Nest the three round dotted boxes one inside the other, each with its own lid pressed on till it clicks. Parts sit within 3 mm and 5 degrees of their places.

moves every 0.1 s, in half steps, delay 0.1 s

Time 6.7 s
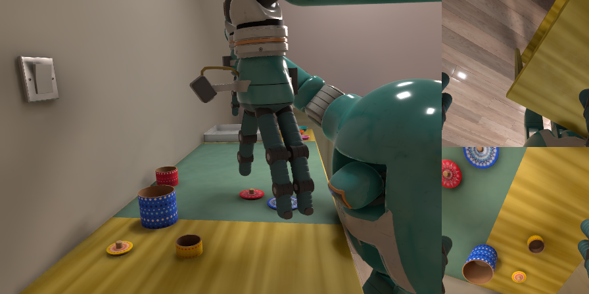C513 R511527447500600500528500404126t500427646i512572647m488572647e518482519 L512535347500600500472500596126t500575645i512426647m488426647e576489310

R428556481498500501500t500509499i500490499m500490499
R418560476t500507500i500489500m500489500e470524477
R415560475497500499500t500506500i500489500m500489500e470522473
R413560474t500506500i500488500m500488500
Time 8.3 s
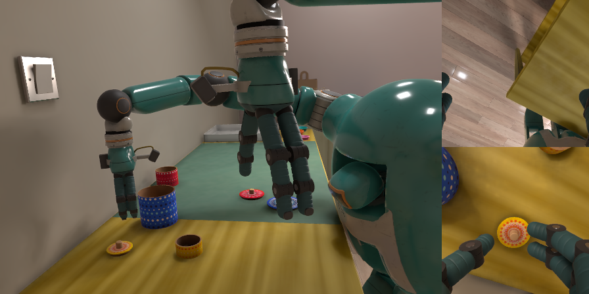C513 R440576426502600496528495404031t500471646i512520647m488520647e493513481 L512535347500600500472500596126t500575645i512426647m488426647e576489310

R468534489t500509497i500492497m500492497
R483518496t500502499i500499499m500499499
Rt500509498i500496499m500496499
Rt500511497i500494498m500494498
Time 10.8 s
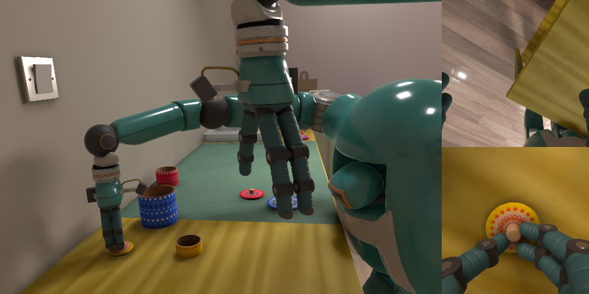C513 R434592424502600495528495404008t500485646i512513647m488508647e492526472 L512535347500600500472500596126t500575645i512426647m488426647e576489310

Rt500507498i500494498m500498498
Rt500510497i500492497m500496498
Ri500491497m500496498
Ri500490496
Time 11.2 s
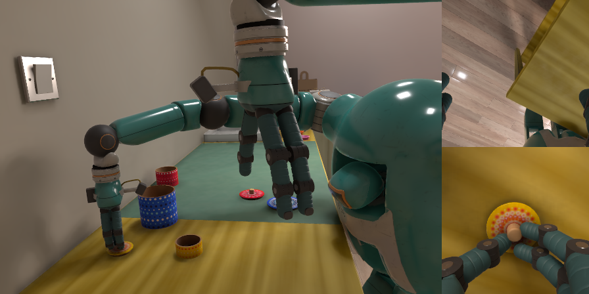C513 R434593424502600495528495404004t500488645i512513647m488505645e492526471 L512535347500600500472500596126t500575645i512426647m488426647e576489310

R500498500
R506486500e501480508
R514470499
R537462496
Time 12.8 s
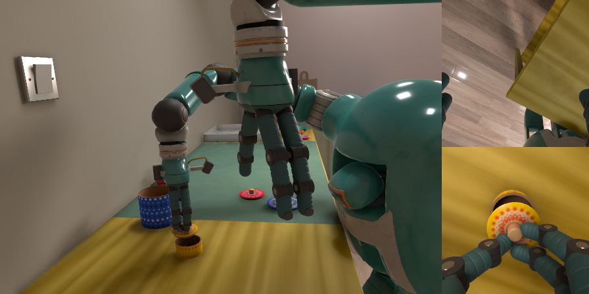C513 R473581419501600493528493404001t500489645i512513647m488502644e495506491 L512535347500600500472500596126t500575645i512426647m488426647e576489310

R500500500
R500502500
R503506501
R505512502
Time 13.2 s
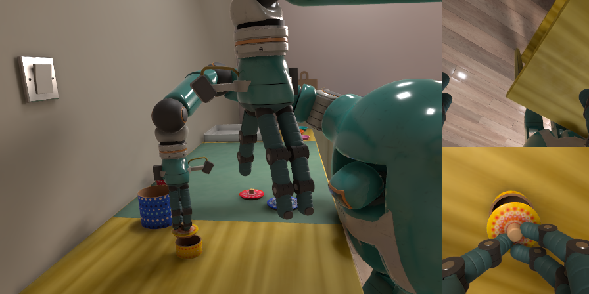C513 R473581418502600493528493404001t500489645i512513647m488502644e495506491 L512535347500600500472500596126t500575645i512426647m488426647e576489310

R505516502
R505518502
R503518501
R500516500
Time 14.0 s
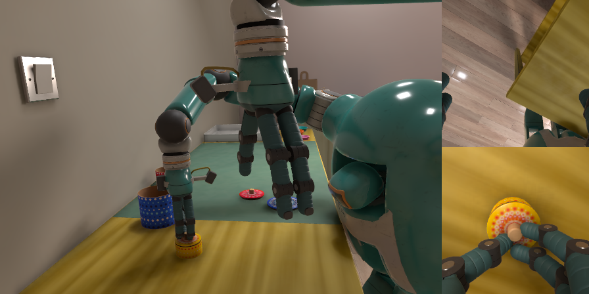C513 R474587419502600493528493404001t500489645i512513647m488502644e494509492 L512535347500600500472500596126t500575645i512426647m488426647e576489310

R500518500
R500522500
R501522502
hold
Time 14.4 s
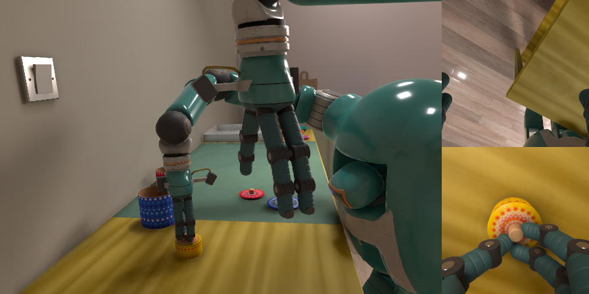C513 R474587419501600493528493404001t500490644i512513647m488502644e494509492 L512535347500600500472500596126t500575645i512426647m488426647e576489310

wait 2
R500502500
R500478500
R500444500e510470505
R502414499t500507497i500491497e515458505
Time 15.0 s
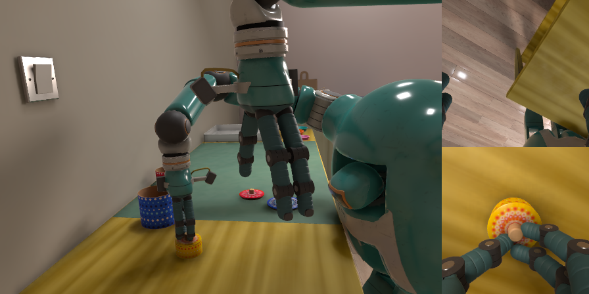C513 R474586419502600494528493404001t500489645i512513647m488502644e494509492 L512535346500600500472500596126t500575645i512426647m488426647e576489310

R503406501e515458505
R501416502e515466505
R499432498e513470501
R500456500
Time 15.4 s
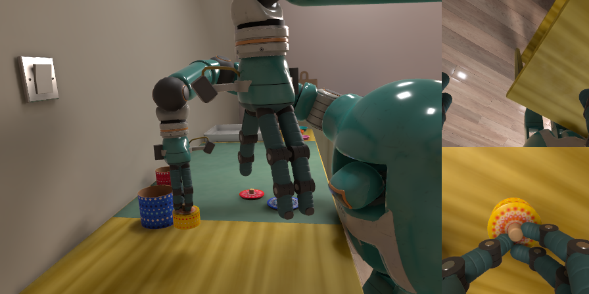C513 R474567419502600493528493404001t500489645i512513647m488502644e498500493 L512535347500600500472500596126t500575645i512426647m488426647e576489310

R500478500
hold
hold
hold
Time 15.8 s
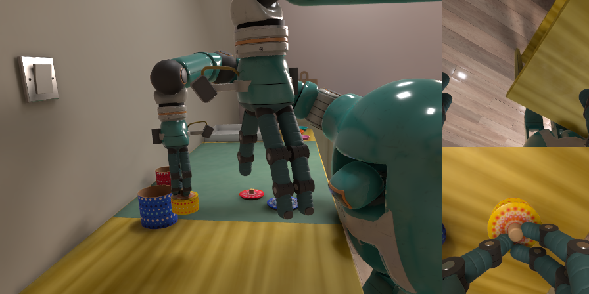C513 R474561419502600493528493404001t500489645i512513647m488502644e499498493 L512535347500600500472500596126t500575645i512426647m488426647e576489310

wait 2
B498497501
B495493504
B491488507
B488482510
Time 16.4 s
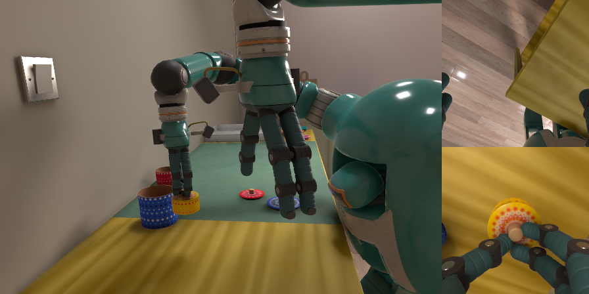C513 R475561420502600493528493404001t500489645i512513647m488502644e499498494 L513535348500600500471500596126t500575645i512426647m488426647e577489311

B484477512
B481473515
B479470517
B478467518
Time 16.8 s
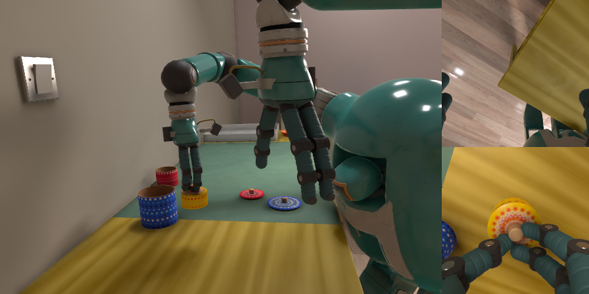C513 R479561426502600494531493405001t500489645i512513647m488502644e500498501 L519535355500600500468500595126t500575645i512426647m488426647e585489321

B476465519
B475464520
B475463521
B475463521
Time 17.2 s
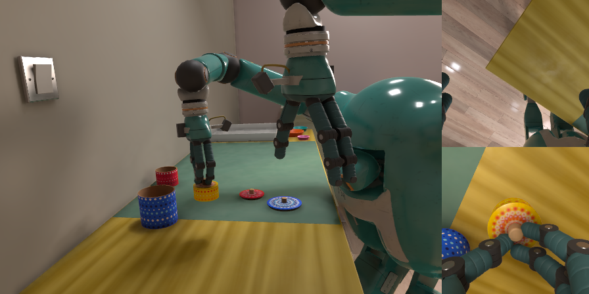C513 R485561437503600494538493408001t500489645i512513647m488502644e502498512 L531535369500600500462500592126t500575645i512426647m488426647e597489337

B475463520
B476465519
B478467518
B480471516
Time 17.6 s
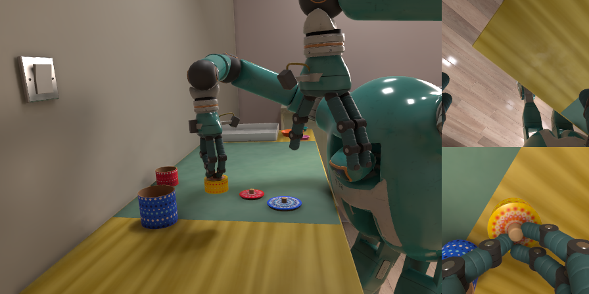C513 R490561447503600494542493410001t500489645i512513647m488502644e503498524 L539535382500600500457500590126t500575645i512426647m488426647e609489355

B482475514
B485479512
B488483510
B492488507
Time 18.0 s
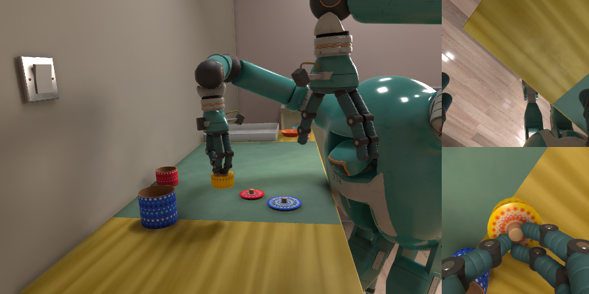C513 R495561456503600494547493412001t500489645i512513647m488502644e504498532 L547535393500600500452500588126t500575645i512426647m488426647e616489369

B495493504
hold
hold
hold
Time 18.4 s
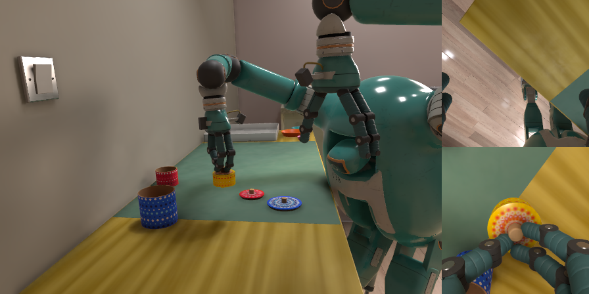C513 R495561458503600494548493412001t500489645i512513647m488502644e504498535 L548535395500600500452500587126t500575645i512426647m488426647e619489373

hold
hold
hold
hold
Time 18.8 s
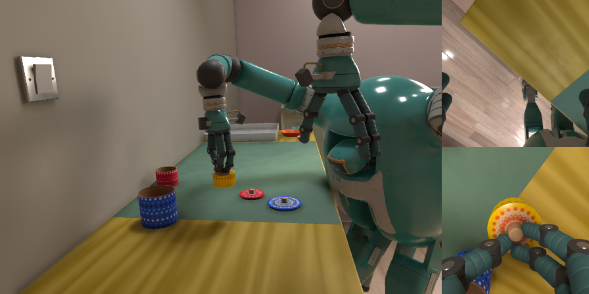C513 R495561458503600494548493412001t500489645i512513647m488502644e504498535 L548535395500600500452500587126t500575645i512426647m488426647e619489373

R489492515500504500500
R476486537500510500500
R461488560500518500500
R451494577500524500500e501498568
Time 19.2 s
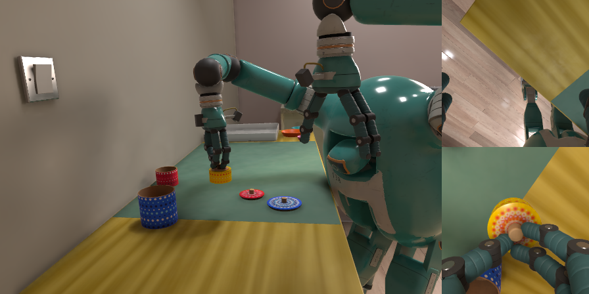C513 R492559463503600494543493410001t500489645i512513647m488502644e503497538 L548535395500600500452500587126t500575645i512426647m488426647e619489373

R442498589500526500500e504500576
R439498592500526500500e507504579
R439504592500528500500e507512572
R439504592500528500500e509512567
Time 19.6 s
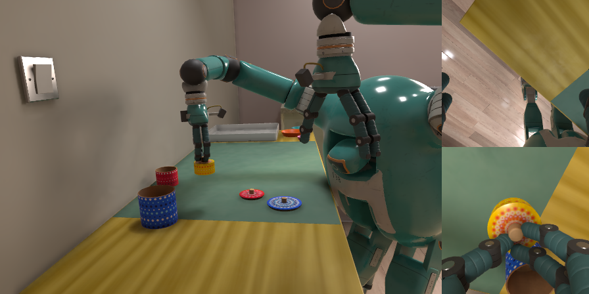C513 R481559479502600493527493404001t500489645i512513647m488502644e504498554 L548535395500600500452500587126t500575645i512426647m488426647e619489373

R439506592500526500500e511512562
R439504592500526500500e514510557
R441510592500528500500e511516551
R439508590500528500500e511516545
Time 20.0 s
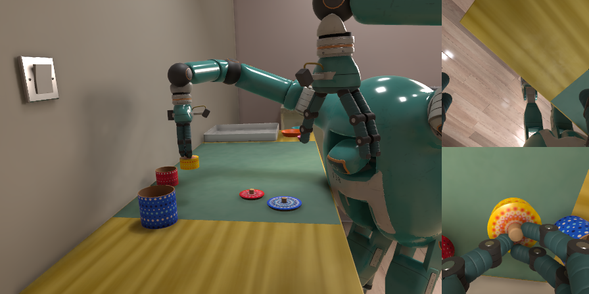C513 R467560502500600492505492400001t500489645i512513647m488502644e506501568 L548535395500600500452500587126t500575645i512426647m488426647e619489373

R439510592500526500500e511514539
R439510592500526500500e510510531
R439514592500528500500
R440514590500528500500
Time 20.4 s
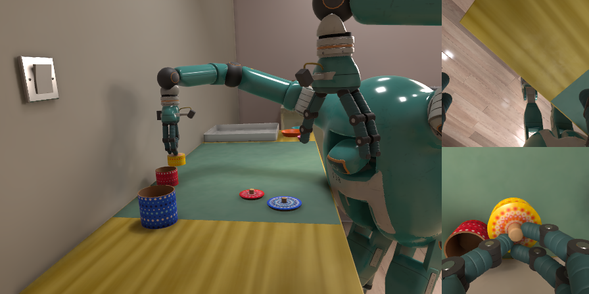C513 R454562522499600492484492402001t500489645i512513647m488502644e509504577 L548535395500600500452500587126t500575645i512426647m488426647e619489373

R443516584500526500500
R448518576501522502500
R462520558501516502500
R476520537501512502500
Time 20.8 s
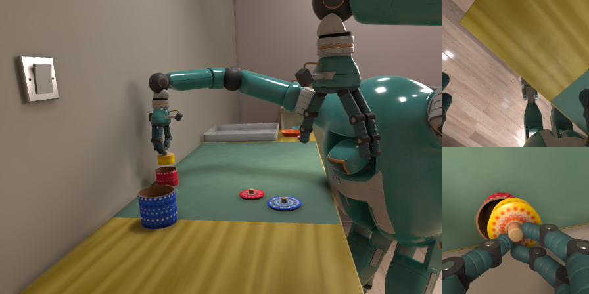C513 R442566539498600492467492406001t500489645i512513647m488502644e509507580 L548535395500600500452500587126t500575645i512426647m488426647e619489373

R488512518
hold
hold
hold
hold
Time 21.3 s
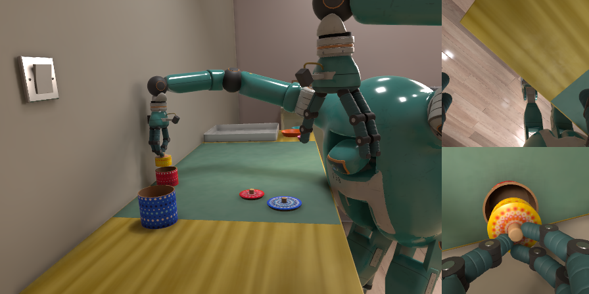C513 R440568543497600492463492407001t500489645i512513647m488502644e509509580 L548535395500600500452500587126t500575645i512426647m488426647e619489373

R507512497
R512526498e505498509
R510538498
R504542499
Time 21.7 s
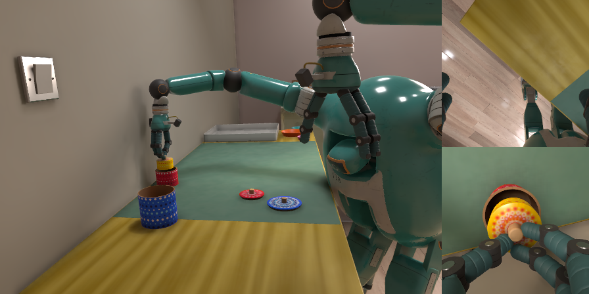C513 R441571543497600492464492407001t500489645i512513647m488502644e509509581 L548535395500600500452500587126t500575645i512426647m488426647e619489373

R500548500
R500546500
R500538500
R500526500
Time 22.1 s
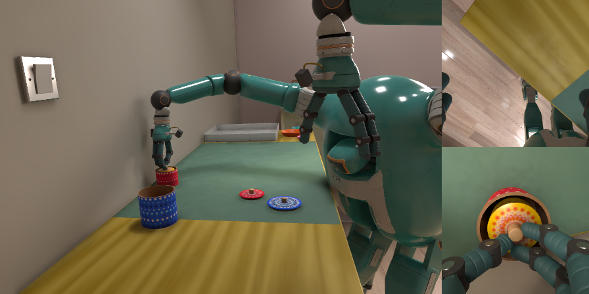C513 R442582542497600492464492407001t500489645i512513647m488502644e509511582 L548535395500600500452500588126t500575645i512426647m488426647e619489373

R500514500
hold
hold
hold
R500504500
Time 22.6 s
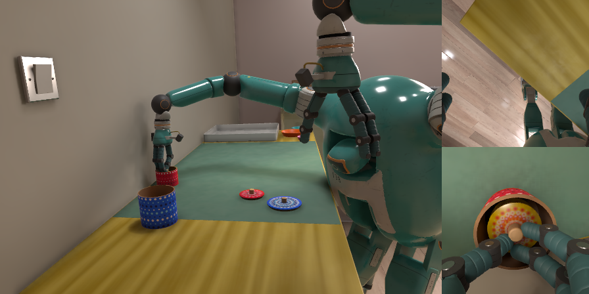C513 R442584542497600492464492407001t500489645i512513647m488502644e508513582 L548535395500600500452500587126t500575645i512426647m488426647e619489373

R500508500
R500510500
R500508500
hold
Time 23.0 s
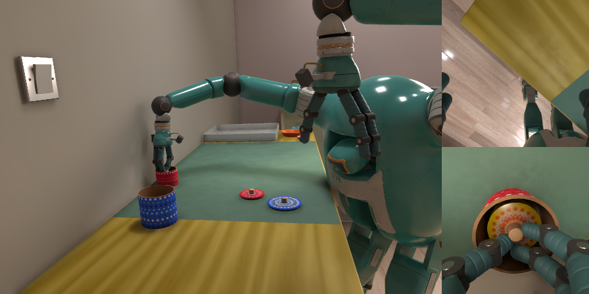C513 R442586543497600492464492407001t500489645i512513647m488502644e508513582 L548535395500600500452500587126t500575645i512426647m488426647e619489373

hold
Rt500504499i500496499
R500500500t500499500i500499500
R500498500t500498500i500501500m500502500
R500494500t500497500i500503500m500503500
R500478500t500496500i500504499m500505500
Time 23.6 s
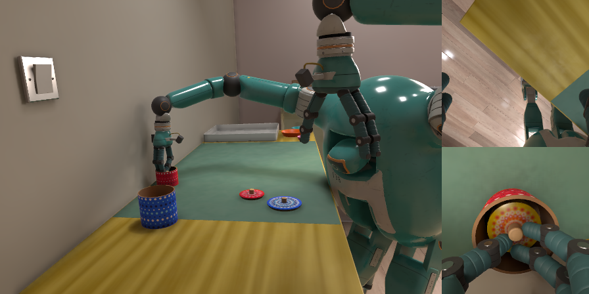C513 R442586542497600492464492407004t500488645i512515648m488503644e508513582 L548535395500600500452500587126t500575645i512426647m488426647e619489373

R504460499
R523454487t500498500i500500499m500508501
R547460473m500508502
R568474461i500498500m500507502e522478524
